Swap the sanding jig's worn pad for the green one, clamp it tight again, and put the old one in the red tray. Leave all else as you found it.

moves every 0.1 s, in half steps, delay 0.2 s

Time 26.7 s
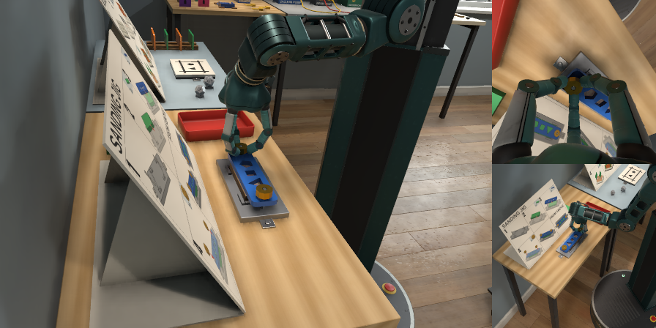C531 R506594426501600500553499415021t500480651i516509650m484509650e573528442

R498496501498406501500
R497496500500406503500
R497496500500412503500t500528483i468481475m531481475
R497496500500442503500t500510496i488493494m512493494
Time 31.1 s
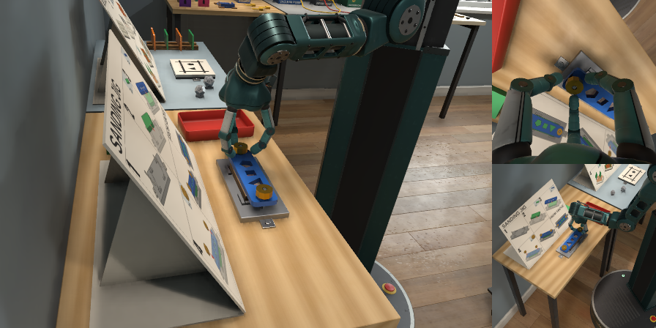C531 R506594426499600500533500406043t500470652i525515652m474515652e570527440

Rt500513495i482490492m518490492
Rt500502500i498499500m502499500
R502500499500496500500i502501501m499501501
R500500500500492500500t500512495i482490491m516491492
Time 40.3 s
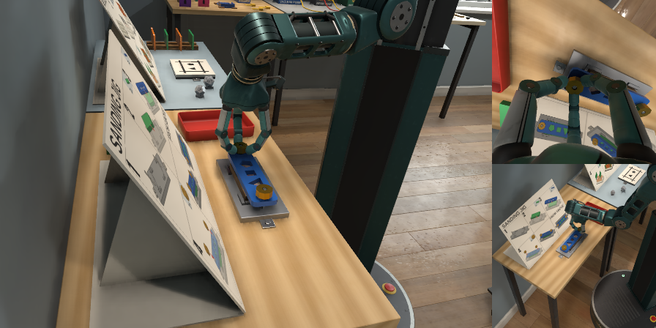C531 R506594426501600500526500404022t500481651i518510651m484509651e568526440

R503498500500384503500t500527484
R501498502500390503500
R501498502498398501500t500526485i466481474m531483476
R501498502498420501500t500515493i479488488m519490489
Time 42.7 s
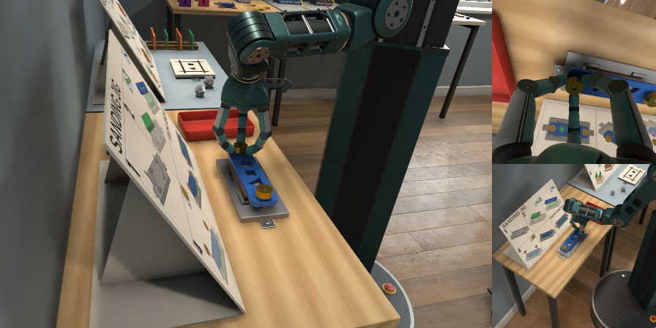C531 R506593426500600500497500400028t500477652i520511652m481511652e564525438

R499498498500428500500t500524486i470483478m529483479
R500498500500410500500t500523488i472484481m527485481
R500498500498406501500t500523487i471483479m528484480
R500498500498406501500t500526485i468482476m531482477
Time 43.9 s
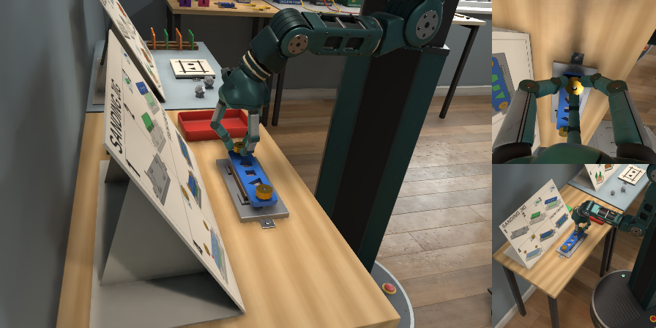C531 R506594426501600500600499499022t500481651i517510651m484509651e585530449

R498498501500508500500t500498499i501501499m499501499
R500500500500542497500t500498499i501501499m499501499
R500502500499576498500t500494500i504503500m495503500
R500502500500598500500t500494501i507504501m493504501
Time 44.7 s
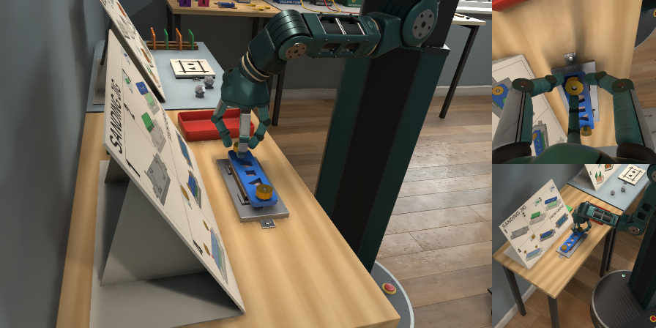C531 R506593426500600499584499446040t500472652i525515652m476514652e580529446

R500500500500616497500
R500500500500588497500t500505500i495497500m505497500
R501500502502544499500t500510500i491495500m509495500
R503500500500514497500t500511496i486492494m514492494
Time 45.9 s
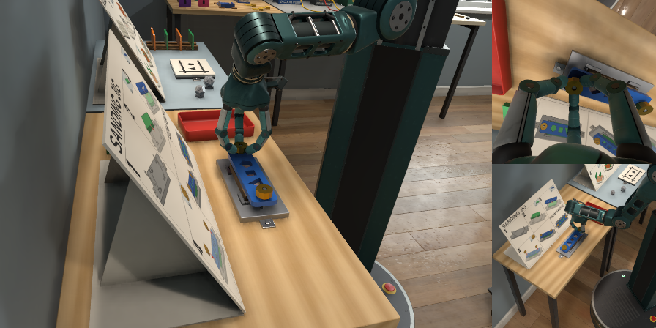C531 R506594426500600500522500403022t500481651i517510651m484509650e568526439

R500498500500386503500t500528483i465480472m534480473
R500498500500390503500t500529482i464479470m535480471
R500498500498398501500t500528482i465480471
R500498500498414501500t500519490i475486484m524486484
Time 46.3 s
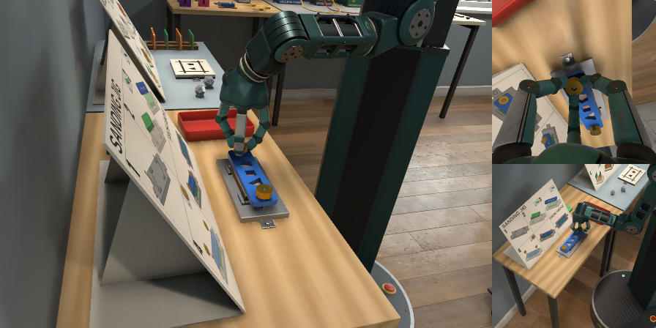C531 R506594426501600500587499451022t500481651i517510651m484509650e580529446

R499496498500446503500t500505498i494496497m506496497
Rt500499500i501500500m499500500
Rt500499500
R500500500500514500500t500498500i501500500m499501500
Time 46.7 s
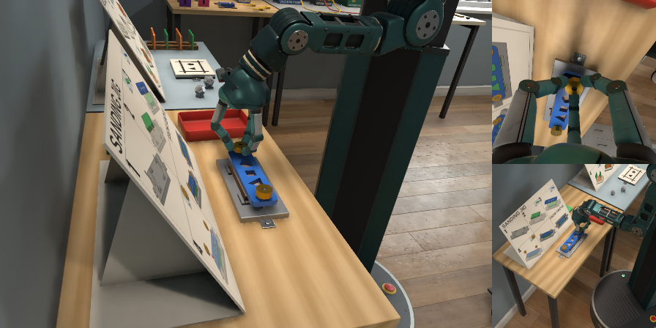C531 R506593426500600500600500508023t500480651i517510651m483510651e586530449

R500500500499548498500t500498500i501500500m499501500
R500500500499580498500t500493500i505503500m494503500
R500502500502600499500i507504500m493504501
R500502500502612499500t500494501
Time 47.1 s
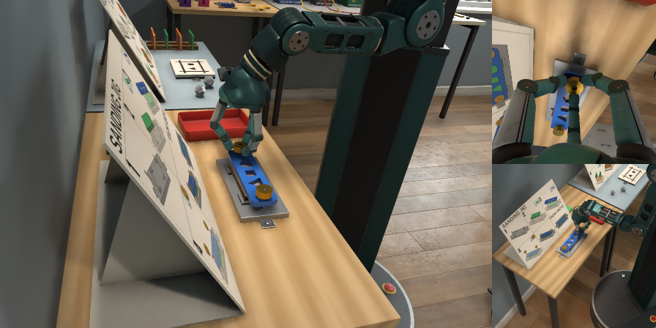C531 R506593426500600499600500495028t500478651i520512652m481511651e585530449

R500500500502616499500i503502500
R500500500502616499500
R500500500502616499500
R500500500500614497500t500501500i499500500m501500500
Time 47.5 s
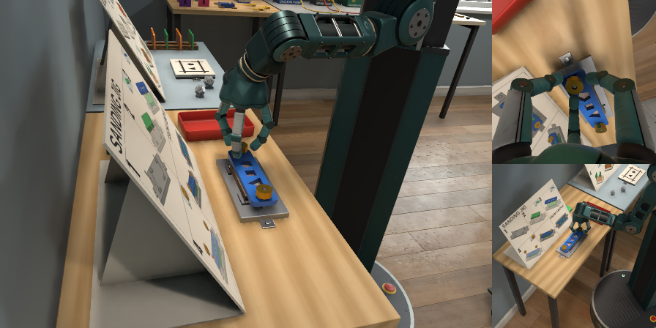C531 R506593426500600499568499427043t500471652i526515652m475515652e576528444

R501500502502580496500t500507500i494497500m506497500
R501500502502538496500t500510500i490494500m509495500
Rt500508497i490494496m510494496
R503500500499500498500t500501500i499500500m501500500
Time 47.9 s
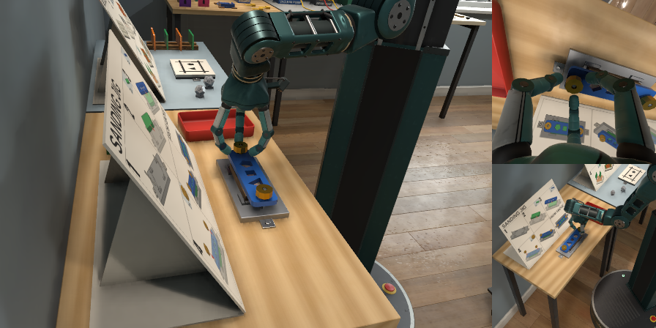C531 R506593426499600500501500400040t500472652i525515652m476514652e565525438

R503500500500496500500m501499501
R500498500500492500500t500515494i481489491m516491492
R500500500500458500500t500530483i464479474m534480474
R500500500500418500500t500527484i467481476m532482475
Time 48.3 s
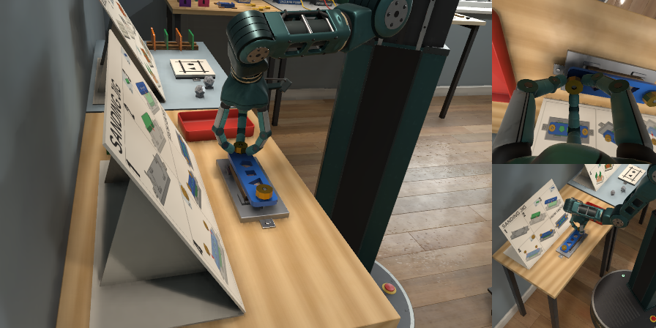C531 R506593426500600500497500400029t500477652i521512652m481511652e564525438

R500498500500392500500t500524486i470483479m529483479
R500498500500384503500t500526484i468482476m531482476
R500498500500384503500t500529483i465480473m533481473
R500498500498386501500t500531480i463479469m536479469
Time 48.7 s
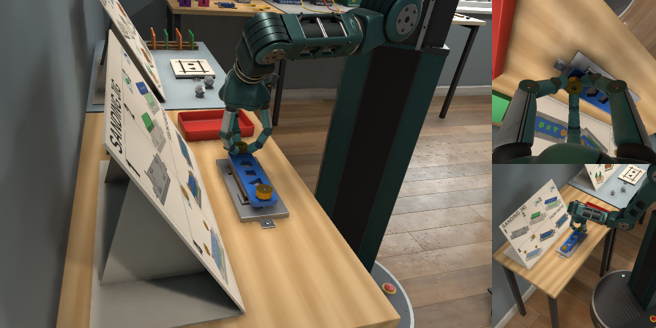C531 R506593426501600500545499411022t500480651i518510651m484509651e571527441

R498498501498392501500t500531481
R500498500500400503500t500530481i464479470m535480470
R498496501500420503500t500518491i478487486m522487486
R497496500500454503500t500502499i497499499m502499499
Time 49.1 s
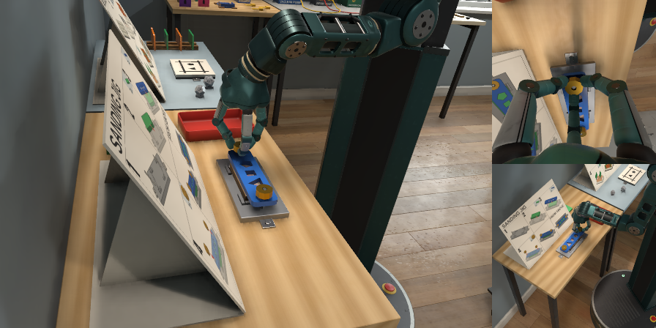C531 R506594426501600500596499472022t500481651i517510651m484509651e583529448

Rt500499500i501500500m499500500
R497498500500500500500t500498500i501500500m499500500
R500500500500520500500t500498500i501500500m499500500
R500500500500556500500t500498499i501501499m499501499
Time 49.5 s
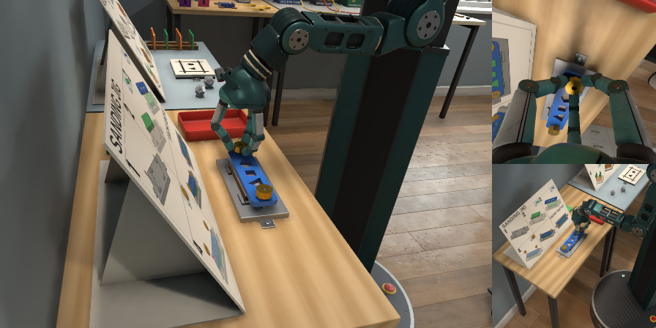C531 R506593426500600500600500510025t500479651i519511652m482510651e586530450

R500500500499586498500t500494501i505503500m494504500
R500500500500604500500t500494501i506503500m492505500
R500502500502612499500t500494501i505503501m494504501
R500502500502614499500
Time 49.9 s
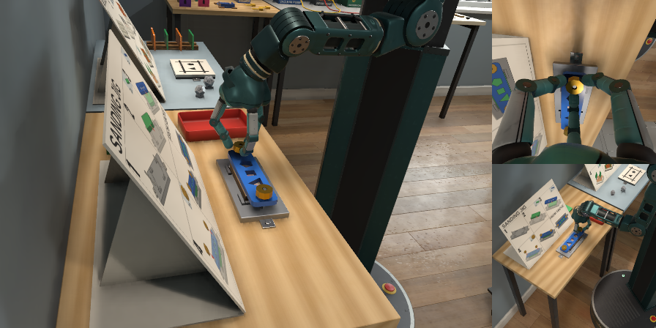C531 R506593426500600499597500475031t500476651i521512651m480512651e583530448

R499500498502616499500
R500500500500616497500
R500500500500608497500t500502500i498499500m502499500
R501500502500572497500t500507500i493496500m506496500
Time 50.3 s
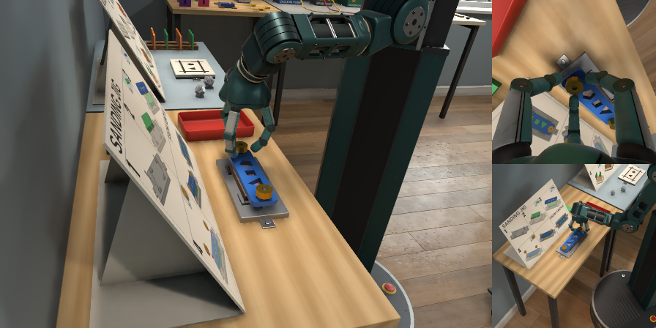C531 R506593426499600499548500412043t500470652i526515652m474515652e573528442

R501500502500532497500t500503500i498499500m502499500
R503500500t500510496i486492494m514492494
Rt500501500i499499500m501499500
Rt500502501m502499501
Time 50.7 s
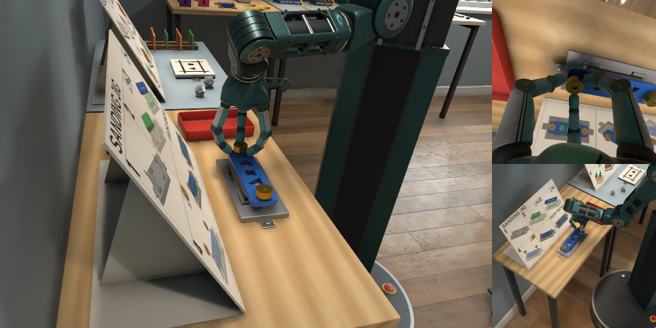C531 R506593426499600500497500400034t500475652i522513652m477513652e564525438

Rt500505499i491495497m507496498
R500500500500494500500t500522489i472484482m527484483
R500500500500462500500t500533479i460477466m539478467
R500498500500428500500
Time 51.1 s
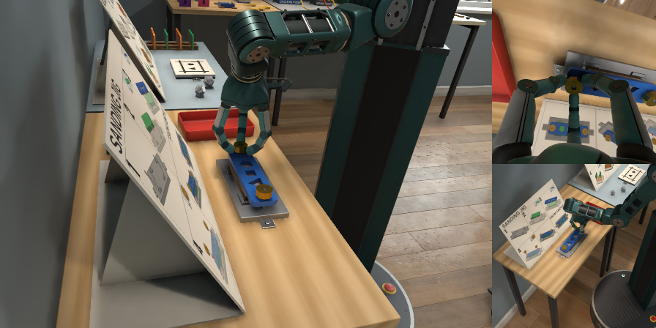C531 R506593426500600500496500400027t500478652i519511652m482511651e564525438

R498498501501410502500
R498498501500406503500t500533478i462478466m537479467
R498496501500406503500t500534476i460477463m539478464
R498496501498408501500
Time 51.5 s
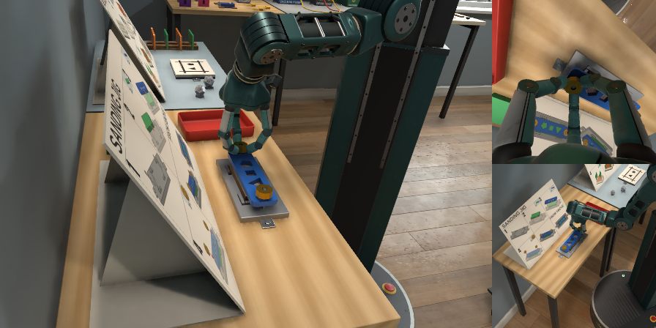C531 R506593426501600500538500408021t500480651i516509650m485509650e570527440

R498498501498408501500m538478464
R498496501498406501500
R498496501500406503500t500534476i460476462m539477463
R497496500500414503500t500528483i467480473m532481474
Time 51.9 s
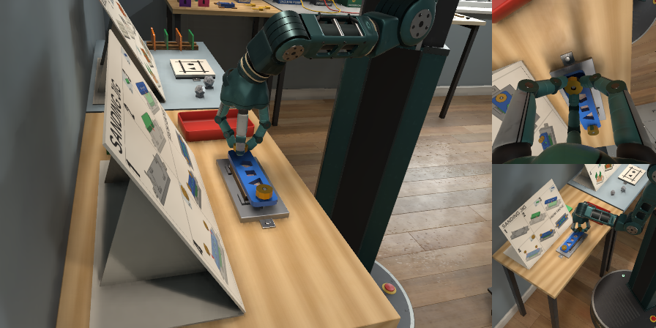C531 R506594426501600500588499452021t500480650i516509650m485509650e580529446

R496496501500444503500t500510496i487492494m512493494
R496496501498474501500t500499500i500500501m500500501
R496498501498494501500t500499500i501500500m499500500
R497498500500508500500t500498499i501501499m499500499
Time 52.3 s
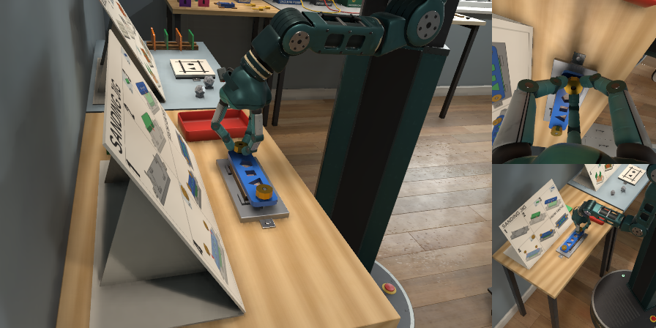C531 R506593426500600500600500507022t500480650i517510651m484509650e586530450

R499500498499542498500t500498500i501500499m500500499
R499502498499576498500t500494500i505503499m496502499
R499502498502598499500t500494501i507504500m493504500
R500502500502610499500t500495501i506504501m493504501
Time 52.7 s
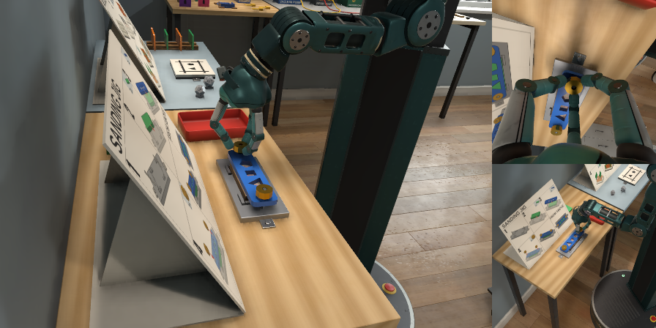C531 R506593426500600500600500498028t500477650i519511651m481511651e585530449

R500500500500616500500t500497501
R500500500502616499500t500498501m498501501
R500500500500616497500
R500500500500616497500t500499501m499500501
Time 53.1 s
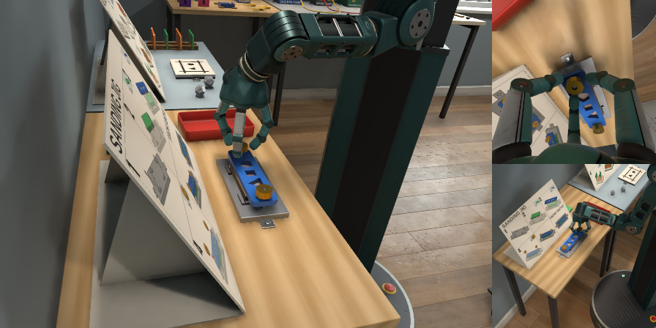C531 R506593426499600499571500430042t500471651i526515652m475515652e577529444

R501500502500588497500t500505501i496498501m504498501
R503498500500544497500t500511500i491495500m509495500
R503500500500514497500t500506498i493496498m508496497
Rt500520491i476486487m525486486
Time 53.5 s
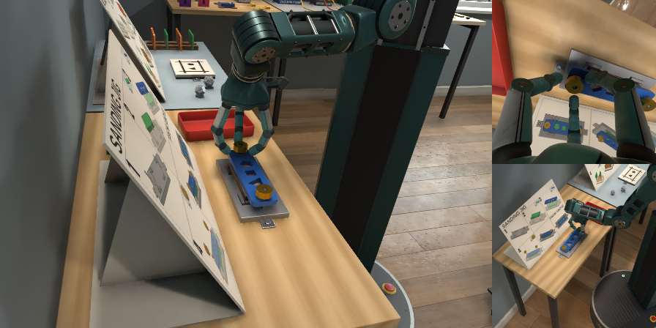C531 R505593426499600500503500400043t500471653i526515652m474515653e565525438

R502500499502496499500t500503500i501500500m503498500
R500500500500494500500t500510497i487492494m512493495
R500498500499466498500t500523487i471483480m528484481
R502500499499426498500t500528482i465480473m533481474
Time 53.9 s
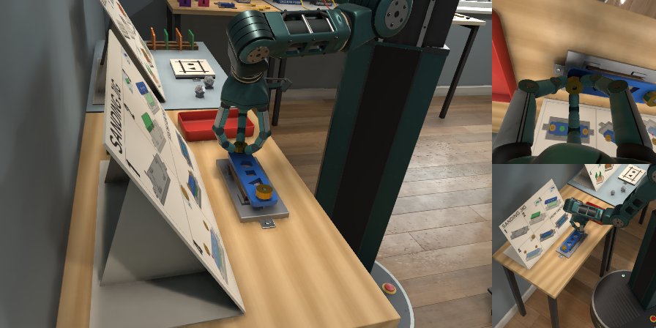C531 R506593426500600500497500400024t500480651i518511651m483510650e564525438

R502500499500396500500t500524486i470483479m528484479
R503498500500386503500
R501498502500384503500t500526484i467481475m531482476
R501498502500384503500t500529482i465480472m533481473
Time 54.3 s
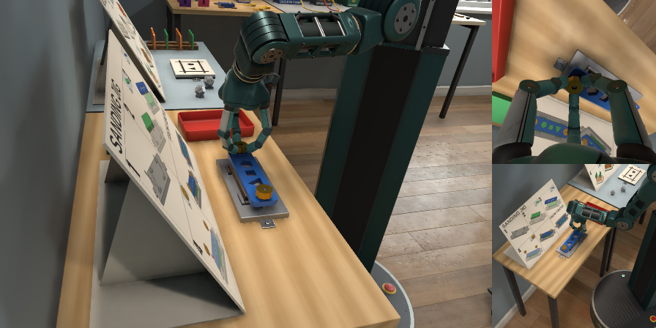C531 R506593426501600500541499409022t500481651i518510651m484509650e571527441

R501498502498390501500t500530481i464479470m535480471
R500498503498398501500t500529481
R500498503500414503500t500520489i475485483m524486484
R498498501500448503500t500505498i493496497m506496497
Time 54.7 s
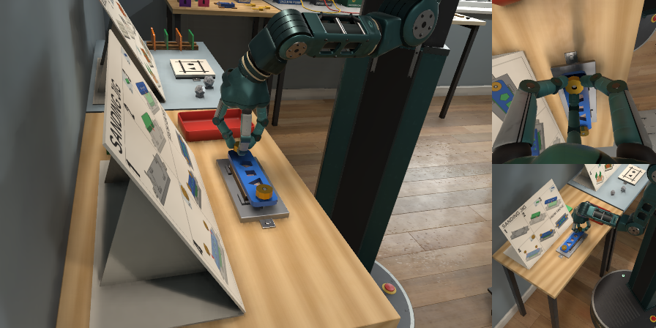C531 R506593426501600500595499468021t500481651i517510651m484509650e582529448

R497498503498480501500t500499500i501500500m499500500
Rt500499500i501501500
R498500501500514500500t500498500i501501500m499500500
R500500500500548500500t500498500i501501500m500500499
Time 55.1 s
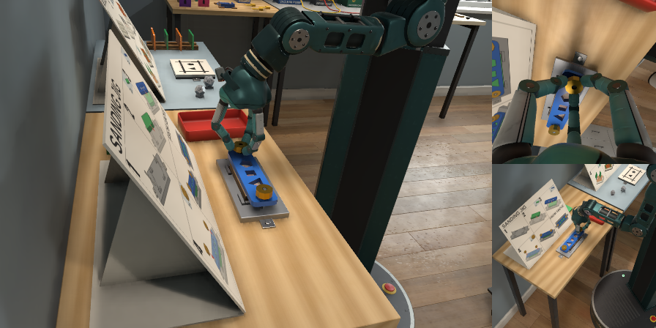C531 R506593426500600500600500509024t500480651i518511651m483510651e586530450

R500500500499580498500t500493500i505503500m495503500
R499500498499602498500t500493501i506503501m493504501
R499502498500610500500
R499500498502614499500t500497501i503502501
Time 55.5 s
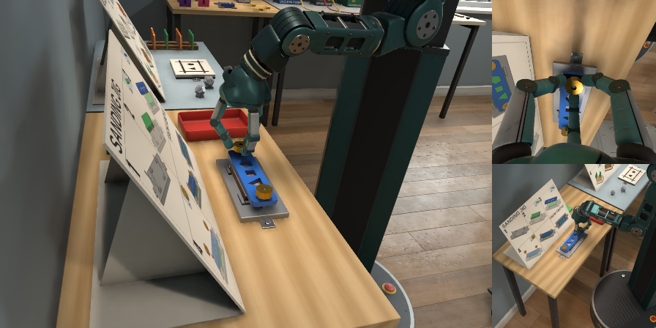C531 R506593426500600500598500479030t500476651i521512651m480511651e584530448

R499500498502616499500
R499500498502618499500
R500500500500614497500t500502500i499499500m501500500
R500500500500580497500t500507500i494496500m506497500
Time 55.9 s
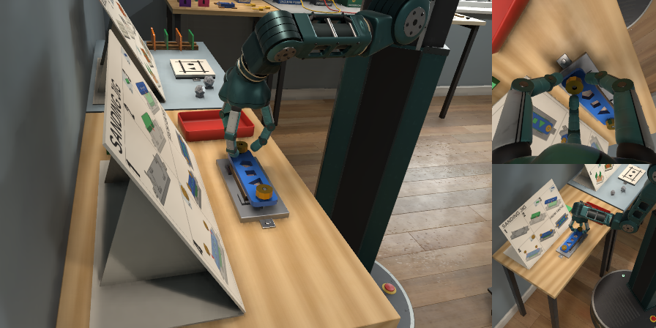C531 R506593426499600499552500415042t500470652i525515652m474515652e573528442

R500500500500536497500
R503500500t500514494i482490492m517490492
Rt500502500i498499500m501499500
R502498499500498500500t500498501i501501501m501499502
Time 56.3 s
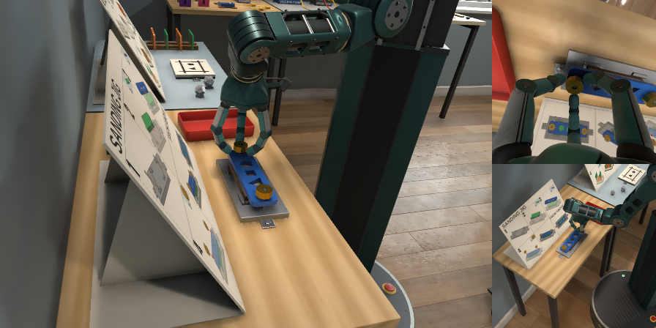C531 R505593426499600500497500400033t500476653i522512652m478513652e564525438

R500498500500492500500t500511496i484491492m514492494
R500500500500458500500t500527484i466480475m532482476
R500500500500418500500t500527485i467481476m531482477
R503498500500392500500t500524487i470482478m528484480
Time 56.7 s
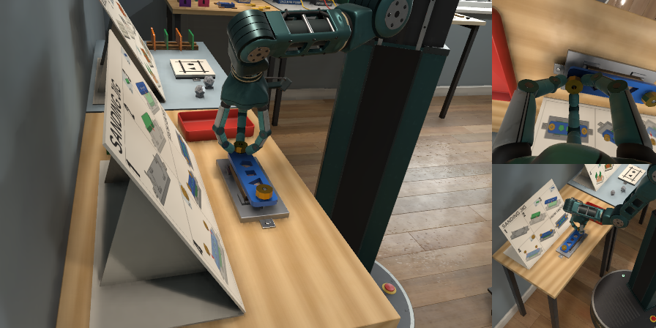C531 R506593426500600500499500400025t500479652i518511652m483510652e564525438

R503498500498386501500t500525486i467481475m530483478
R503498500498384501500t500528483i464479471m533481474
R501498502500386503500t500530481i462478468m535480471
R501500502500392503500t500529482m534481472
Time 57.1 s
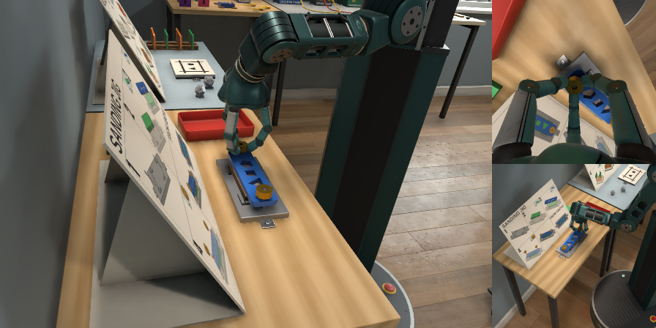C531 R506593426501600500563499422022t500481651i518510651m484509650e575528443

R501500502498400501500i462478469m533481473
R500500503498420501500
R498498501500454503500t500528483i463479470m533482474
R498496501
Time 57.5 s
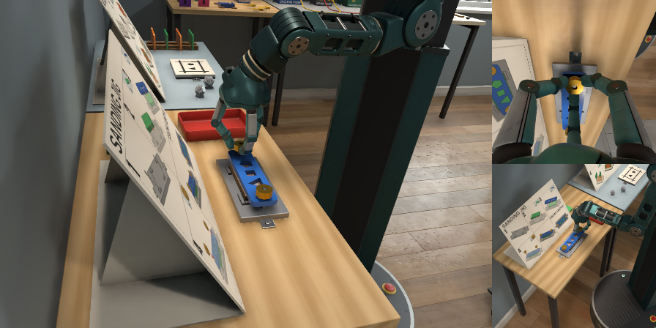C531 R506593426501600500599499489021t500481651i518510651m485509650e584530449

R498492501
R498492501
Rt500527484i464479471m532482475
hold
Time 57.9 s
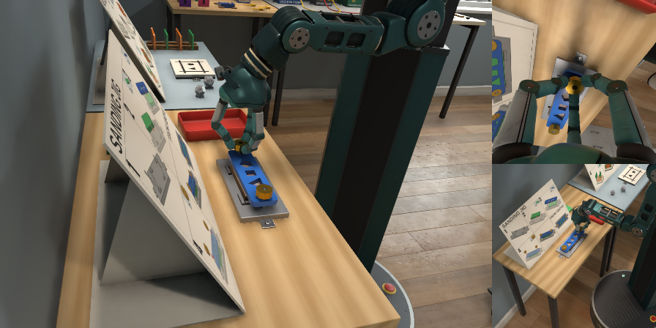C531 R506592426500600501599500510021t500482651i518510651m485509650e586530450

hold
R500480503499504498500
R501462507499508498500
R505464512500516500500
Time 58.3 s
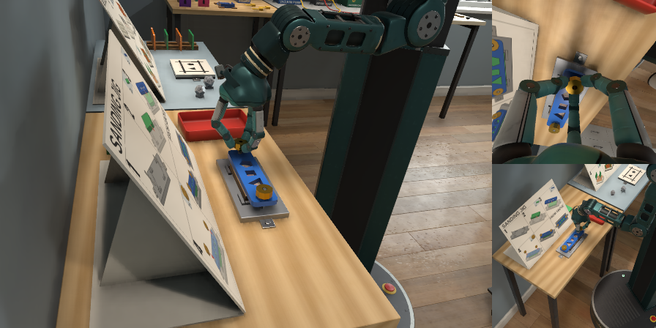C531 R506592426500600500600500510021t500481651i518510651m485509650e586530450

R507476515500526500500m532483476
R508488516499534498500m532483476
R508494519499538498500m532483476
R509498521500538500500m532483476
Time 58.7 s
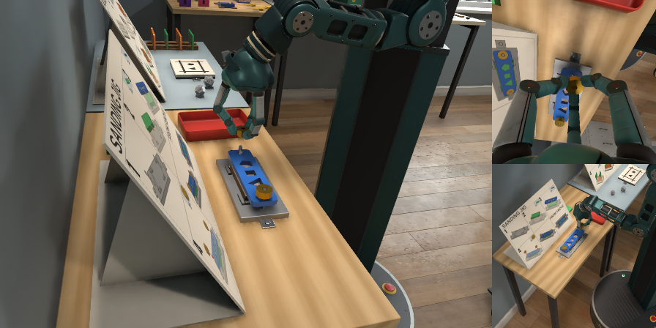C531 R507585428500600500600500496021t500481651i518510651m485509650e587530450

R511500522500538500500m532483476
R511500522502538499500m532483476
R509500524502540499500m532484476
R509502521500540500500m532484476
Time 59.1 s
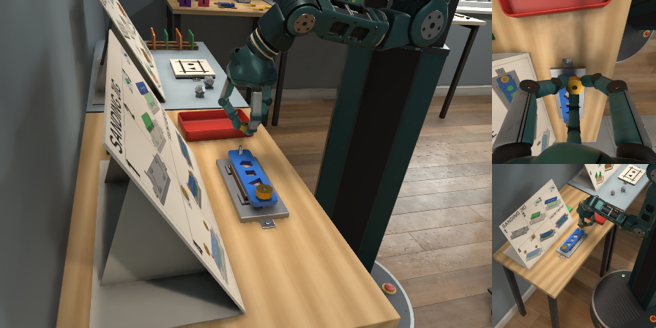C531 R509585433500600499595500469021t500481651i518510651m485509650e588530450

R509506521500538500500m532484476
R509508521502538499500m532484476
R508508522502538499500i463479470m532484476
R508512522500538500500i463479470m532484476
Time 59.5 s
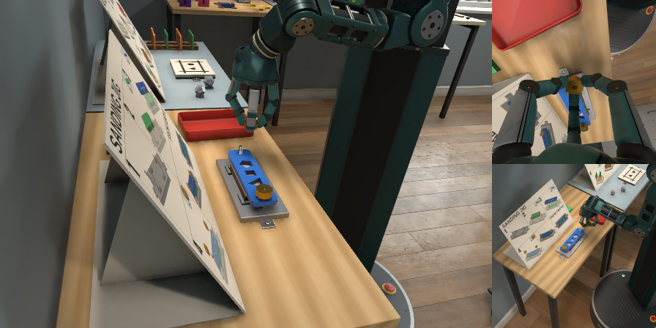C531 R511586437500600499582500443021t500481651i518510651m485509650e588530450

R511518522500538500500i463479470m532484476
R509524521502536499500i463479470m532484476
R508532519502532499500i463479470m532484476
R506550513500524500500i463479470m533484476
